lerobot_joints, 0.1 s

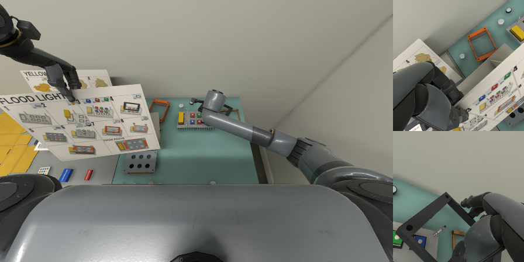R joints 32 34 -59 103 5 -87 88, 562 -96 109, 3 -2 -100, 93 -37 3, 96, tips 22 -13 122, 31 123 115, 6 109 122, -18 105 119. L joints 50 119 -44 128 112 -77 31, 404 384 377, -50 -2 -86, -86 -4 51, 0, tips 17 -37 123, 24 -51 124, 6 -50 125, -14 -42 56. Torso joints 752. Base. Head 0 62. Camera 116 1 687, 47 0 -88, 0 -100 0
{"right_j1.pos": 31.6, "right_j2.pos": 33.8, "right_j3.pos": -59.2, "right_j4.pos": 103.3, "right_j5.pos": 5.1, "right_j6.pos": -87.0, "right_j7.pos": 87.6, "right_grip.pos": 100, "right_thumb_x.pos": 21.8, "right_thumb_y.pos": -12.7, "right_thumb_z.pos": 121.9, "right_index_x.pos": 30.9, "right_index_y.pos": 122.6, "right_index_z.pos": 115.1, "right_middle_x.pos": 5.6, "right_middle_y.pos": 109.4, "right_middle_z.pos": 121.9, "right_ring_x.pos": -17.8, "right_ring_y.pos": 104.8, "right_ring_z.pos": 119.1, "left_j1.pos": 49.9, "left_j2.pos": 119.3, "left_j3.pos": -43.7, "left_j4.pos": 127.8, "left_j5.pos": 111.9, "left_j6.pos": -76.6, "left_j7.pos": 31.2, "left_grip.pos": 0, "left_thumb_x.pos": 17.1, "left_thumb_y.pos": -36.9, "left_thumb_z.pos": 123.1, "left_index_x.pos": 23.9, "left_index_y.pos": -51.5, "left_index_z.pos": 124.3, "left_middle_x.pos": 5.6, "left_middle_y.pos": -49.9, "left_middle_z.pos": 124.7, "left_ring_x.pos": -13.5, "left_ring_y.pos": -42.5, "left_ring_z.pos": 56.2, "t1.pos": 751.8, "forward.pos": 0.0, "left.pos": 0.0, "turn_left.pos": 0.0, "pan.pos": -0.1, "tilt.pos": 61.9}

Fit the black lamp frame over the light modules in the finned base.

{"right_j1.pos": 33.9, "right_j2.pos": 34.9, "right_j3.pos": -63.0, "right_j4.pos": 105.4, "right_j5.pos": 8.0, "right_j6.pos": -76.9, "right_j7.pos": 76.8, "right_grip.pos": 100, "right_thumb_x.pos": 18.6, "right_thumb_y.pos": 10.9, "right_thumb_z.pos": 126.6, "right_index_x.pos": 30.4, "right_index_y.pos": 121.9, "right_index_z.pos": 114.6, "right_middle_x.pos": 5.6, "right_middle_y.pos": 95.1, "right_middle_z.pos": 123.1, "right_ring_x.pos": -16.8, "right_ring_y.pos": 91.5, "right_ring_z.pos": 121.2, "left_j1.pos": 49.8, "left_j2.pos": 119.3, "left_j3.pos": -43.6, "left_j4.pos": 127.7, "left_j5.pos": 112.0, "left_j6.pos": -76.7, "left_j7.pos": 31.2, "left_grip.pos": 0, "left_thumb_x.pos": 19.6, "left_thumb_y.pos": -61.8, "left_thumb_z.pos": 112.1, "left_index_x.pos": 22.9, "left_index_y.pos": -37.7, "left_index_z.pos": 117.8, "left_middle_x.pos": 5.6, "left_middle_y.pos": -40.3, "left_middle_z.pos": 119.5, "left_ring_x.pos": -13.4, "left_ring_y.pos": -42.5, "left_ring_z.pos": 56.1, "t1.pos": 752.7, "forward.pos": 0.0, "left.pos": 0.0, "turn_left.pos": 0.0, "pan.pos": -0.1, "tilt.pos": 61.8}
